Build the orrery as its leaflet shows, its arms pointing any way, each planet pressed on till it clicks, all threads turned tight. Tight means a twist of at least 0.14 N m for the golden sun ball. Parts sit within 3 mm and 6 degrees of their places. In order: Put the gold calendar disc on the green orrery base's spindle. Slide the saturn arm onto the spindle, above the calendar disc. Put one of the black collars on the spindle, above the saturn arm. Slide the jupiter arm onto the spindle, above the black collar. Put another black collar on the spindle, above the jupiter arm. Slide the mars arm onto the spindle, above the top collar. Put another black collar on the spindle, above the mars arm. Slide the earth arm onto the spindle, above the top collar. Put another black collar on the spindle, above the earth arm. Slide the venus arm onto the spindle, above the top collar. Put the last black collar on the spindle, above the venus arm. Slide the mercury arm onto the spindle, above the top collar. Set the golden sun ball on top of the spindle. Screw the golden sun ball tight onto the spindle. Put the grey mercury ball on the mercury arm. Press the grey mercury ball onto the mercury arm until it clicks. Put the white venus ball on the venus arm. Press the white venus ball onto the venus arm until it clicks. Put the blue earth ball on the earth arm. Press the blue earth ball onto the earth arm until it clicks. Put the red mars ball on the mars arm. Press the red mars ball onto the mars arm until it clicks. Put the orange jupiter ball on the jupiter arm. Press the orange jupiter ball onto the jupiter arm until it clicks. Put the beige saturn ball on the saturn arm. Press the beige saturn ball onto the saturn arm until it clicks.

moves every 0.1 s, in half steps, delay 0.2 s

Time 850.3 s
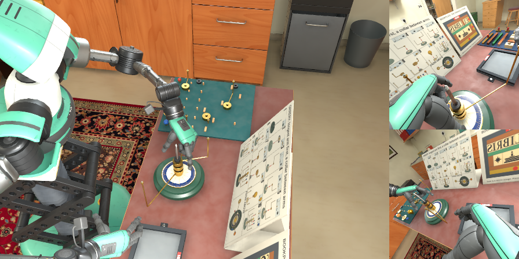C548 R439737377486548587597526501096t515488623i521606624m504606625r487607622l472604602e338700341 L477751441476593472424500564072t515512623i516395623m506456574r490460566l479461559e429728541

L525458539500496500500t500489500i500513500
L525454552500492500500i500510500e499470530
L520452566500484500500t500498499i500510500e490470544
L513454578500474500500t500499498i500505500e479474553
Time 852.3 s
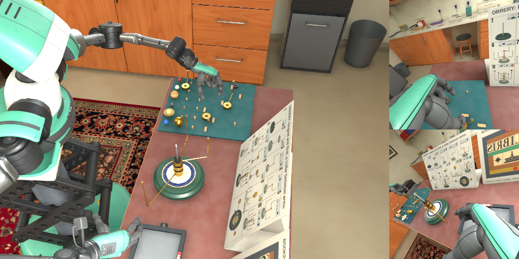C548 R439737377486548587597526501096t515488623i521606624m504606625r487607622l472604602e338700341 L510749515512593464405499468030t515485625i515422625m506456574r490460566l479461560e410720569

L542562540500480500500
L526554524501490498500
L512536510501496498500
hold
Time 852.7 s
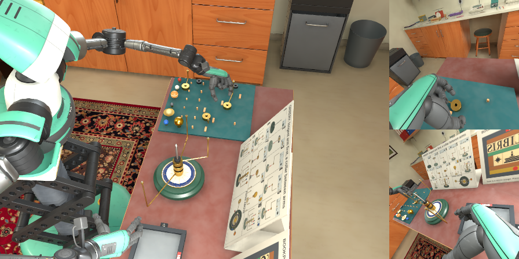C548 R439737377486548587597526501096t515488623i521606624m504606625r487607622l472604602e338700341 L520762525517593467413499451030t515485625i515422625m506456574r490460566l479461560e412724565

hold
L506520505
L513538513e504502495
L513546513e504504495
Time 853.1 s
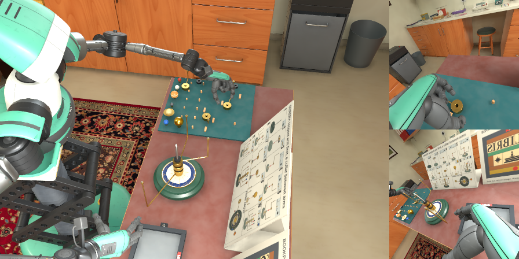C548 R439737377486548587597526501096t515488623i521606624m504606625r487607622l472604602e338700341 L521765526518593467413500451030t515485625i515422625m506456574r490460566l479461560e412725564

L511542509t500497500i500502500
L506538505t500496499i500504500m500500499r500500499l500500499
L502528501t500498500i500502500m499500500r500501500l499500500
L499518502t500497500i500503500m500500499r500500499l500500499
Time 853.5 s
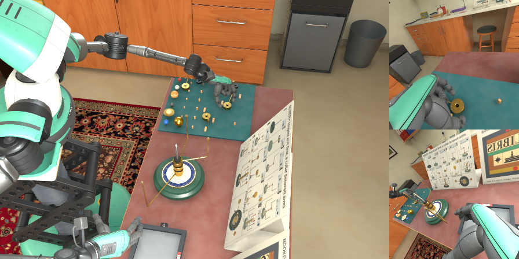C548 R439737377486548587597526501096t515488623i521606624m504606625r487607622l472604602e338700341 L524774528518593467413500451029t515483625i515423625m506456574r490460566l479461560e413727562

Lt499500500i500500501m500500501r500500501l500500501
Lt499500500i500499500l501500500
Li500499500
Lt499498500i500504500
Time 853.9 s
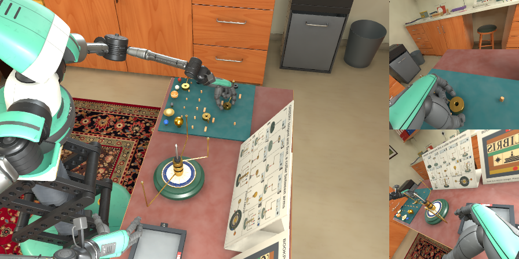C548 R439737377486548587597526501096t515488623i521606624m504606625r487607622l472604602e338700341 L524776529518593467413500451026t516481624i515425626m506457575r490460566l479461560e413728562

L498504499t499492500i500511500
L500500500t499488500i500512500
Lt499488500
Lt499498499i500504499m500500499r500500499
L500502500t500493498i501510497m500500498r500500498l500499499
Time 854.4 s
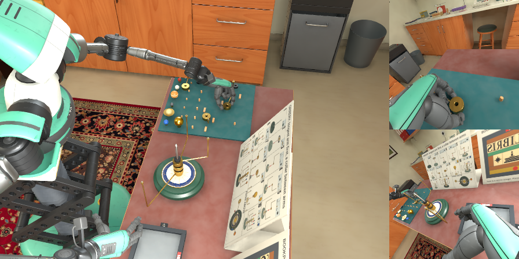C548 R439737377486548587597526501096t515488623i521606624m504606625r487607622l472604602e339700341 L524776529518593467413500451017t515477625i515432626m506457575r490460567l479461560e413728562

Lt501488496i502515495m500500497r500500497l500500497
Lt501491498i501509498m500500497r500500497l501500497
Lt501493499i501506499m500500497r500500497l501500497
Lm500500497r500500497l501499497
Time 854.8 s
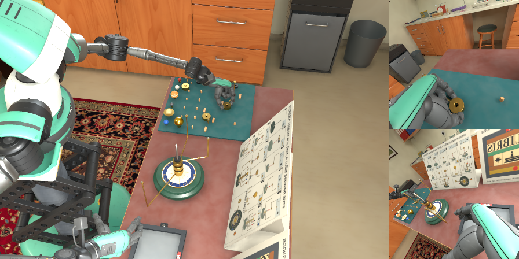C548 R439737377486548587597526501096t515488623i521606624m504606625r487607622l472604602e338700341 L524776529518593467413500451017t515477624i515434625m506456572r490460564l479461558e413728562

L500498500m500500497r500500497
L500482500m500500497r500500497l500500498
L498462496501502498500
L491442482501508498500m500500497r500499498l500499498
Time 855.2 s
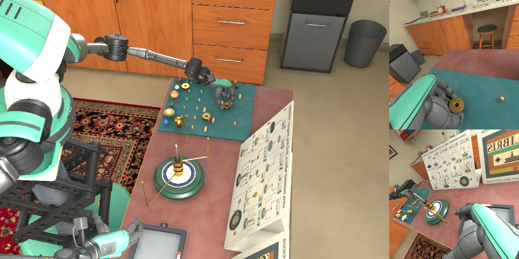C548 R439737377486548587597526501096t515488623i521606624m504606625r487607622l472604602e338700341 L524775529518593467413500451017t515477625i515433626m506456569r490460561l479460554e413727562

L481430466500516500500
L475426448499524502500t501491498i501508498m500500497
L469430438500528500500t502490498i502510497m500499498r500499498l500499499e504474511
L466436431500532500500t502488497i502512496m500499498e506474508
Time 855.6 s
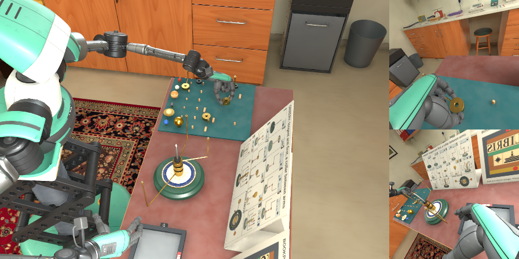C548 R439737377486548587597526501096t515488623i521606624m504606625r487607622l472604602e338700341 L521762524516593466409501458017t515477625i515433626m507456566r490459558l479459552e413723565

L465438427499534502500t502487497i502513496l500499499
L463440425499534502500t502485496i502514496r499499499
L463442425500534500500t502484496m500500499
L463446423500536500500r499499499
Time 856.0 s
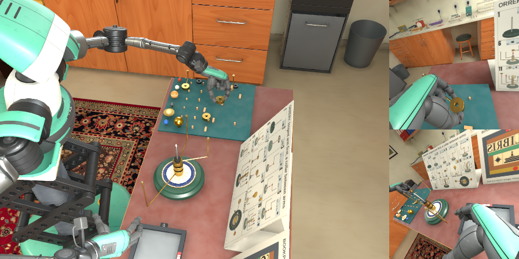C548 R439737377486548587597526501096t515488623i521606624m504606625r487607622l472604602e339700341 L514748508508593463402501480017t515476624i516434625m507455563r490458557l478458551e415719565

L463450420500536500500i502515496r500499499
L463456420502536501500
L463460420499536502500
L463466423499536502500
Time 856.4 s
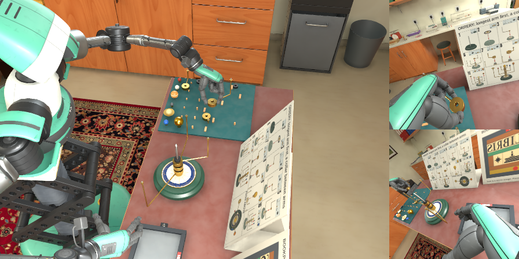C548 R439737377486548587597526501096t515488623i521606624m504606625r487607622l472604602e339700341 L505736492499593463400501506016t515476624i516434625m507455563r490457556l478458551e419717562

L463468423500536500500e531486471
L463474420500536500500e531486469
L463480420500534500500
L463486420500534500500
